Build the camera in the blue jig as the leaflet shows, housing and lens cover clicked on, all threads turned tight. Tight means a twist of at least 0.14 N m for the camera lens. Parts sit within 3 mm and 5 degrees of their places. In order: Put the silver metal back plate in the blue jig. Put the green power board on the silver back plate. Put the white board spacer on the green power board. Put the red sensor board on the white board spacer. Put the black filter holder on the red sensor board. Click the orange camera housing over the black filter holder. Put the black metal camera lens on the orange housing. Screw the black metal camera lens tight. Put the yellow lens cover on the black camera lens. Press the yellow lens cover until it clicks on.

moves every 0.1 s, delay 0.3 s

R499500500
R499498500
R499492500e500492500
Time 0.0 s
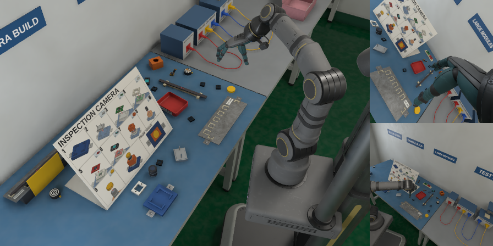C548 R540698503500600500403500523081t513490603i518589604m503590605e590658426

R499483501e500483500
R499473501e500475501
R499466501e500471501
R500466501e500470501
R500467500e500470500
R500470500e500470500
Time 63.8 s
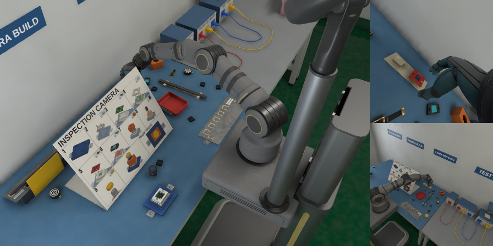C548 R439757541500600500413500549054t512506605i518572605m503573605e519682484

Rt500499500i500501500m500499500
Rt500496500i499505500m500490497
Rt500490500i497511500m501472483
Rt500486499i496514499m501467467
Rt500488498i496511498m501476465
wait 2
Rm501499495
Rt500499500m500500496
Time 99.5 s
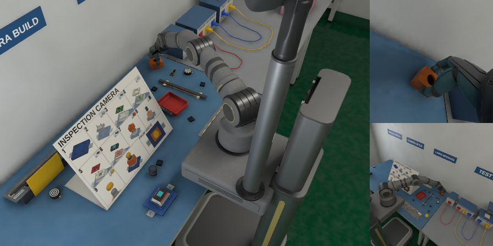C548 R462765586500600500452500588039t512512604i518563605m503564605e511686501

R504467493500493500500
R508458484500486500500
R515459471500479500500
R522465459500475500500
R529472448499472500500
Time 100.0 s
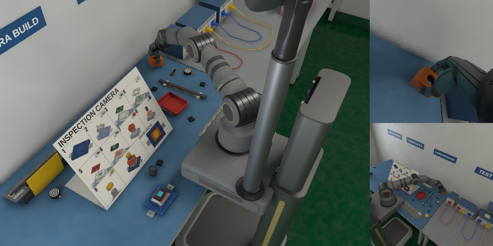C548 R463760585500600500450500587039t512512604i518563605m503564605e512682501

R533474441500469500500
R535475436500467500500
R536475434500466500500
R535476432500466499500
R532477433499467499500
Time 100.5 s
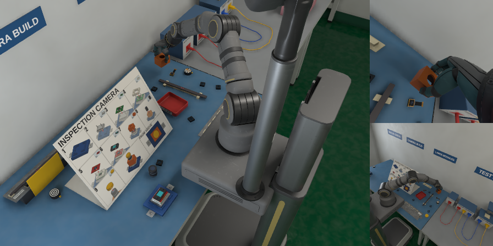C548 R472748569500600500425500566039t512512604i518563605m503564605e529662499

R527481440499471500500
R521485451499476500500
R513491468
R506495483499491500500
R502498493
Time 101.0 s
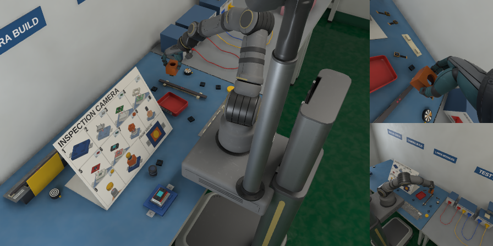C548 R485739545500600501405500530039t512512604i518563605m503564605e552651490

hold
hold
hold
hold
B498504500
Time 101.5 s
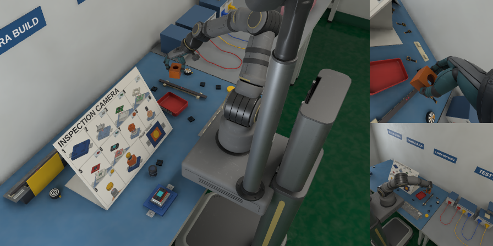C548 R487738539500600500402500519039t512512604i518563605m503564605e558649487

B494511500
B488519500
B484527500
B479535500
B476542500
B472548501
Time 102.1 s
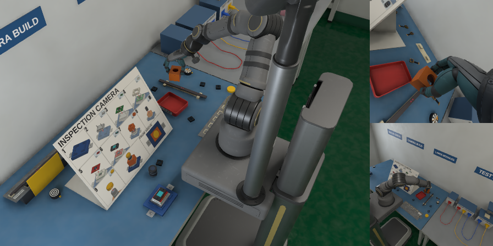C548 R487738533500600500402500519039t512512604i518563605m503564605e558649483

B469554501
B466558500
B464561500
B463563500
B462565501
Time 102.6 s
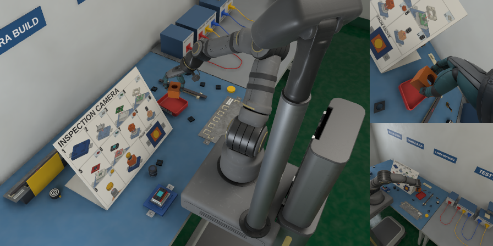C548 R487738506500600500402500519039t512512604i518563605m503564605e558649458

B462565500
B463565500
B464562500
B466559501
B468555501
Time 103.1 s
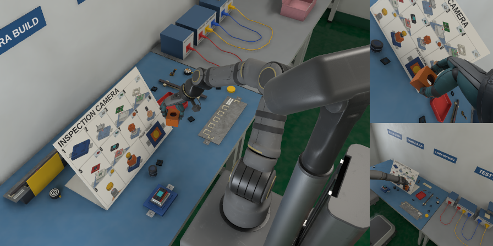C548 R487738468500600500402500519039t512512604i518563605m503564605e557649421

B471551500
B474544500
B478537500
R500500502 B482530500
B487523500
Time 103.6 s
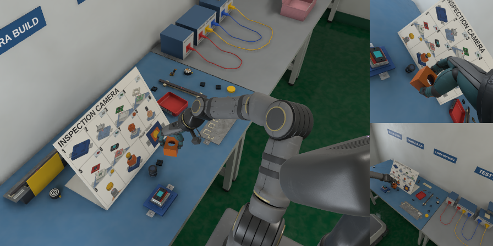C548 R486738435500600500402500519039t512512604i518563605m503564605e557649387

B492515500
hold
hold
hold
hold
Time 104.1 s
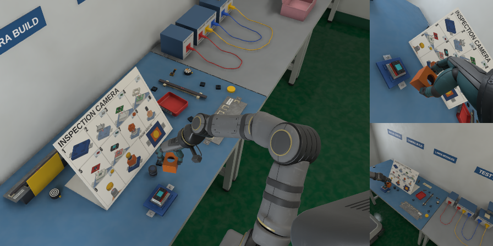C548 R486737421500600500402500519039t512512604i518563605m503564605e557649370

hold
R488508479500510500500
R478519460500519500500
R471533447500528500500
R473540448500530500500
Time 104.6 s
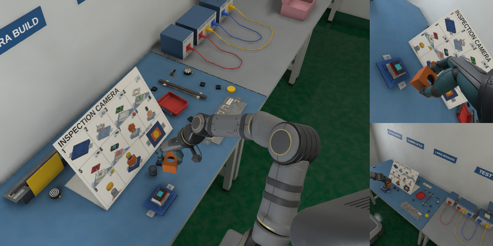C548 R486738421500600500402500519039t512512604i518563605m503564605e557649370

R482533464500523500500
R491519480
R497507492501506500500
hold
hold
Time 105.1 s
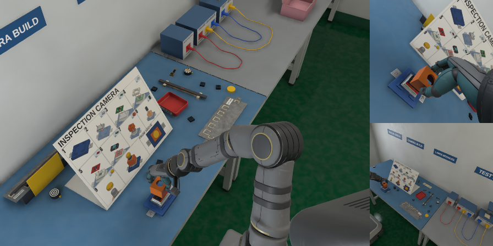C548 R477749405500600500413500549039t512512604i518563605m503564605e546644366

hold
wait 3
R500502502
R499504502
R499508502
R499511501
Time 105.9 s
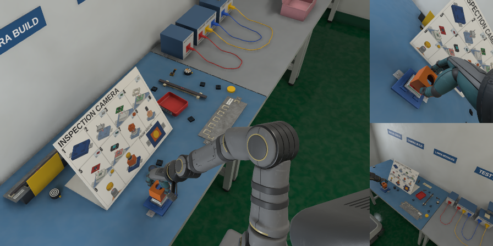C548 R477750403500600500414500551039t512512604i518563605m503564605e543644365

R500515501
R500518501
R500518501
R500516500
R500510500
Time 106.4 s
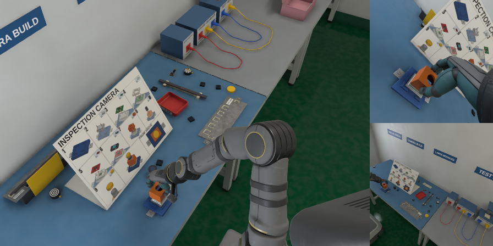C548 R477754404500600500414500551039t512512604i518563605m503564605e543645368

hold
hold
hold
R500501500t503525494i499483496m500490497
Rt503530492i499480495m500488497
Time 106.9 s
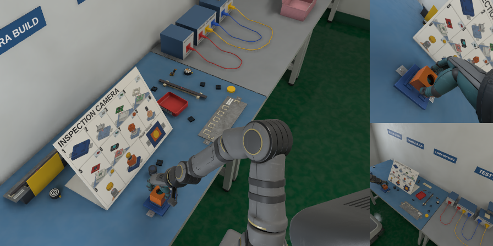C548 R477759404500600500414500551039t512512604i518563605m503564605e543649372

R500503500t503531491i499479494m500488496
R500505500t503532491
R500507500
R500508501
R500509500
hold
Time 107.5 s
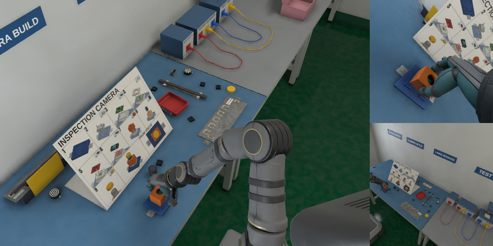C548 R477759404500600501414500551038t513512604i517563605m503563605e542649373

R500509500
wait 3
Rt505545482i500472490m501485496
R500509500t506550475i500467486m501482494
R500510500t506551474
R500512500
R500513500
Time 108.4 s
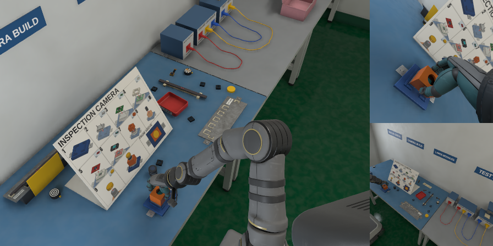C548 R477760404500600501414499551038t513512604i517562605m503562604e542650373

R500514500
R500515500
hold
hold
hold
hold
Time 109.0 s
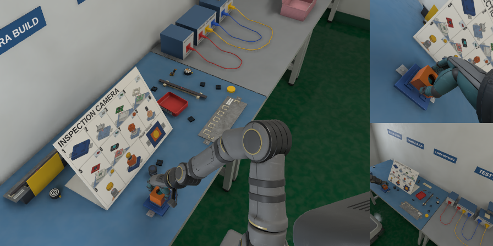C548 R476760404500600501414499551037t513512604i517562605m503562604e542650374

R501508500t506549477i500469488m500484495
R501504500t505544481i500473490m500486496
R501499500t504541485i500475492m501487497
R501496500t504538487i500477493m501488497
R500496499t503536488i500478493
Rt503535489i500478494m500488497
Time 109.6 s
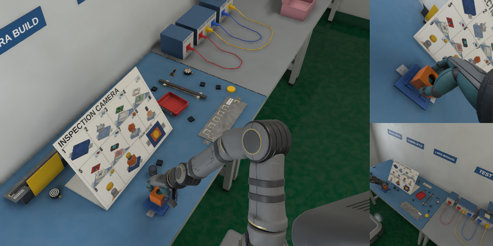C548 R476760404500600501414499551037t513512604i517562605m503562604e542651374

Rt503533490i499479494
R500498500i499479494m500489497
Rt502532491
Ri500479494
Rt502531491i500480494
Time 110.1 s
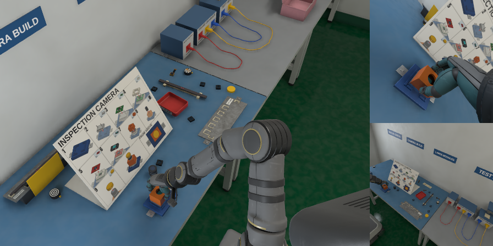C548 R476760404500600501414500552038t513512604i517563605m503563605e542650373

hold
hold
R500501500
R500502500
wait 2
R500501500
hold
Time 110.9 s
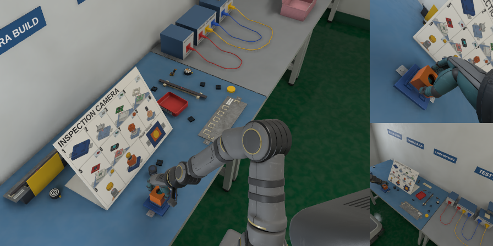C548 R477760404500600501414500552038t513512604i518563605m503563605e542650373

hold
Rt502524495i499485497m500492498
Rt500508499i500495499m500497499
Rt500499500i500501500m500501500
Rt500499500i500501500
Rt500499500i500502500m500502500
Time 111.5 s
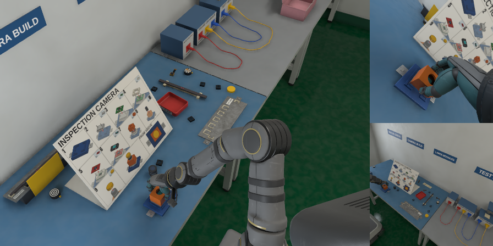C548 R477760404500600501414500551038t513512604i517563605m503563605e542650373

R500500500t500499500i500502500m500502500
Rt500495499i500506500m500506500
Rt500493499i500508500m500508500
Rt500496500i500506500
Rt500499500
hold
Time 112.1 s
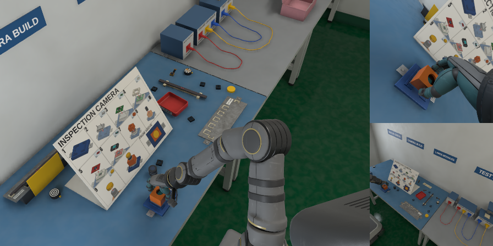C548 R477760404500600500414500551046t513508604i518567605m503567605e542650373

Rt500502500
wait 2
R500493500
R500483501500499500500
R499468503500495500500
R499459508500491500500
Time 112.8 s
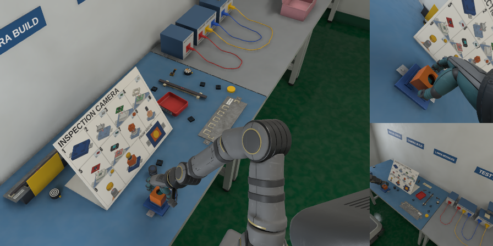C548 R477760404500600500414500551055t513506604i518572605m503573605e542650373

R496463524499484500500
R494474541499479500500
R492486555499477500500
R492494561500476500500
R493499560501477500500e499541537
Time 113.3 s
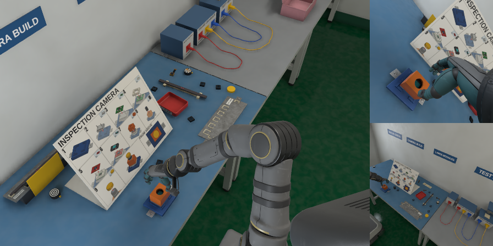C548 R476749407500600500409500542055t513506604i518572605m503573605e545645368

R494503555501478500500
R495511542500481500500
R497518528500485500500
R499518515500490500500
hold
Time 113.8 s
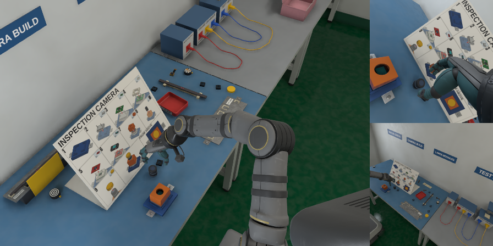C548 R473746429500600500401500513055t513506604i518572605m503573605e547658380

hold
hold
hold
hold
hold
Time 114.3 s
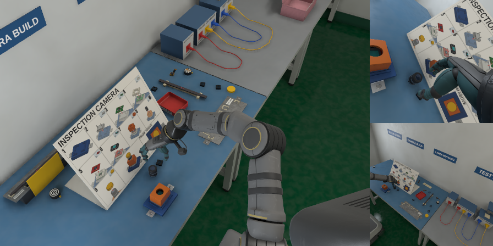C548 R472751434500600500400500502055t513506604i518572605m503573605e546668386

hold
R499499500
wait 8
R494510495t500502500i500499500m500499500
R489520490t500509500i500494500m500498500
R487528488t500503500i500497500
R490529491t500506500i500496500m500498500
R494527495t500499500i500500501m500497500
R497524498i500501500
